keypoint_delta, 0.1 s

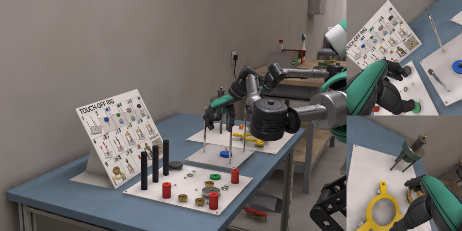R 374 451 1905, 0 100 0, -47 0 88, 96, tips 15 -12 123, 21 106 124, 4 106 125, -13 107 122, -28 104 102. L 174 417 1533, -1 100 -1, 90 0 -44, 53, tips 14 -13 124, 24 -81 126, 6 -81 126, -10 -41 66, -21 -39 59. Base. Camera 587, 0 24 97, 100 -1 0

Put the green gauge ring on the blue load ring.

R500500500500499499500499500 L492547469496500504502500497t500500500i500499500m500500500r500500500l500500500 B500500500
